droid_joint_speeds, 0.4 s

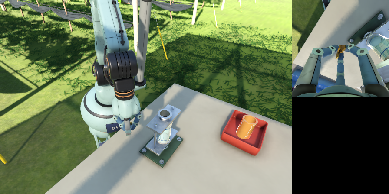R joints 9 -11 126 3 53 -48, 302 -48 118, 1 0 -100, 79 61 1, 11, tips 0 -14 147, 12 8 147, -10 7 146. Torso joints 143. Camera 705 -198 581, -70 39 -60, 49 87 0

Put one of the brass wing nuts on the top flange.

[-0.29, 0.00, -0.63, -0.09, 0.63, 1.25, 1.00, 0.000, 0.004, -0.002, -0.005, -0.005, -0.004, 0.006, -0.006, -0.005, 0.000]
